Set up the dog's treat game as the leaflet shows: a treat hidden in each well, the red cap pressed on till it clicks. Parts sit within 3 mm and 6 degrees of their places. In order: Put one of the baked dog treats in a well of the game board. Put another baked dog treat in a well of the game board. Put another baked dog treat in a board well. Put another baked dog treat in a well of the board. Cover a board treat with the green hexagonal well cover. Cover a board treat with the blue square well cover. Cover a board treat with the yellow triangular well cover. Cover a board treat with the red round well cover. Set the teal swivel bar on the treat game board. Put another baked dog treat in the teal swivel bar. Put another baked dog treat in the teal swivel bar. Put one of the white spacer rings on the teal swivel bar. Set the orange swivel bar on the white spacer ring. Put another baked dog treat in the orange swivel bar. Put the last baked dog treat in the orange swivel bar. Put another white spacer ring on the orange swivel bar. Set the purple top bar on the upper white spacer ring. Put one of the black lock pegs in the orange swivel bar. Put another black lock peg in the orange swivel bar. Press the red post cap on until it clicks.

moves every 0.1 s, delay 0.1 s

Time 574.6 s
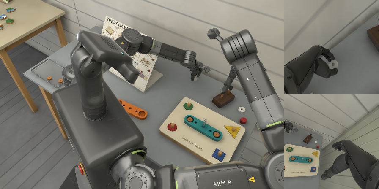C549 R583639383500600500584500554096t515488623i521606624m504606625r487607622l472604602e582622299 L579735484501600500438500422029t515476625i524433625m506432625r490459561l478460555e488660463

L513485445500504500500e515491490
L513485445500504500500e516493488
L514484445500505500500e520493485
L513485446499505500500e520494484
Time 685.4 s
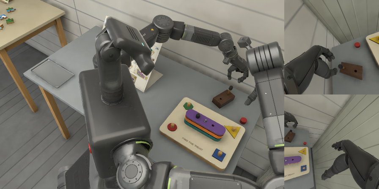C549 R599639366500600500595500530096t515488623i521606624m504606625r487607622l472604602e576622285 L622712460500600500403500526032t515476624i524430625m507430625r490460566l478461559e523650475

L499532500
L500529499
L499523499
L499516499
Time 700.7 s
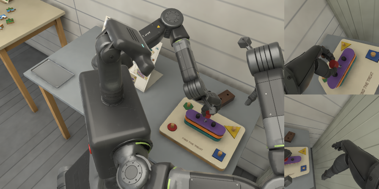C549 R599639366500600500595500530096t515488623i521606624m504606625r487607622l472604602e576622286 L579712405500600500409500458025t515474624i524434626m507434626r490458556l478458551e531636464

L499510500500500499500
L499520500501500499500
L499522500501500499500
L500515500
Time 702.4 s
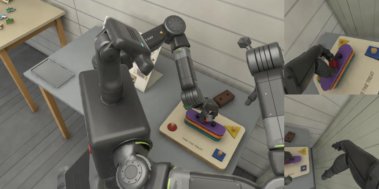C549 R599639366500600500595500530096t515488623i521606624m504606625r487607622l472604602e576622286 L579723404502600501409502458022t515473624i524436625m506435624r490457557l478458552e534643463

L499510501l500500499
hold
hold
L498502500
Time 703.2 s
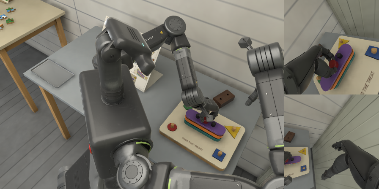C549 R600639366500600500595500530096t515488623i521606624m504606625r487607622l472604602e576622286 L579723405501600501409501458023t515474624i525436625m507436625r490457556l478458551e534644463

L498498500
L499499500t503474491i497512496m499513495
Lt501491498i499504499m499504499
Lt500501500i500499500m500499500
Lt500501500i500499500
Lt500502500i500498500m501498500
Lt500502500i500498500m500498500
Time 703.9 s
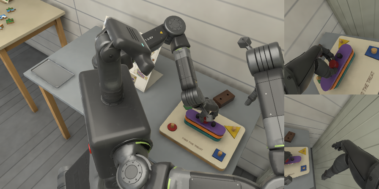C549 R599639366500600500595500530096t515488623i521606624m504606625r487607622l472604602e576622285 L579723405501600501409502458028t515476625i525434625m507433625r490457556l478458551e534644463

Lt500505500i500495500m500495500r500501501l500501501
Lt500506500i499492500m500492500r500500503
Lt500504500i499494500m500494500r500502506l501502505
Lt500501500r500501503l501501503
Lr500503504l501501506
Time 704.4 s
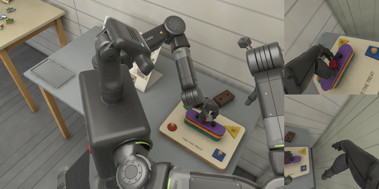C549 R599639366500600500595500530096t515488623i521606624m504606625r487607622l472604602e576622285 L579723405501600501409502458040t515481625i524427625m507426625r490458559l478460553e534644463

Lm499500500r500502503
Ll500501504
Lr500500502l500500502
Ll500500501
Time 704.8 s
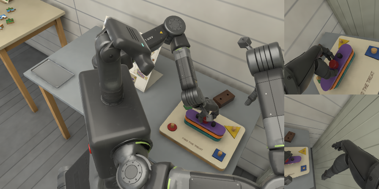C549 R599639366500600500595500530096t515488623i521606624m504606625r487607622l472604602e576622286 L579723405501600501409502458040t515481625i524426625m506426625r490461564l479461559e534644463

Lr500499501
Lr500499501
hold
L499493500
L498481500e498487502
L499466500e494477503
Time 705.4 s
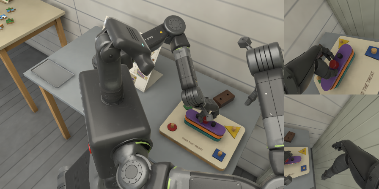C549 R599639366500600500595500530096t515488623i521606624m504606625r487607622l472604602e576622286 L579722405501600501409502458040t515481625i524426625m506426625r490460566l479461559e534643463

L499454500e491469503
L499448500
L499446500
L499453500
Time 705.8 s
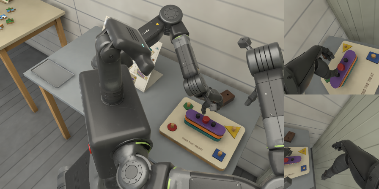C549 R599639366500600500595500530096t515488623i521606624m504606625r487607622l472604602e576622286 L579704405502600501409502458040t515481625i524426625m506426625r490460566l479461559e530632464

L499464500
L499477500e494486500
L499489500
hold
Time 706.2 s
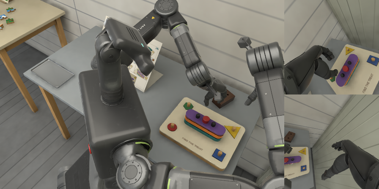C549 R599639366500600500595500530096t515488623i521606624m504606625r487607622l472604602e576622286 L579691405501600501409502458040t515481625i524426625m506426625r490460566l479461559e527625465

hold
hold
hold
hold
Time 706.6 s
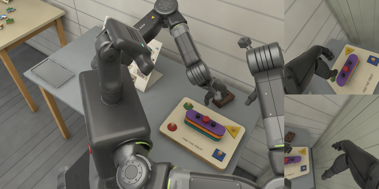C549 R599639366500600500595500530096t515488623i521606624m504606625r487607622l472604602e576622286 L579691405501600501409502458040t515481625i524426625m506426625r490460566l479461559e526624465

hold
hold
hold
hold
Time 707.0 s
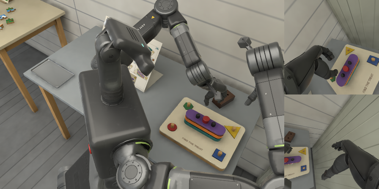C549 R599639366500600500595500530096t515488623i521606624m504606625r487607622l472604602e576622286 L579691405501600501409502458040t515481625i524426625m506426625r490460566l479461559e526624465

done
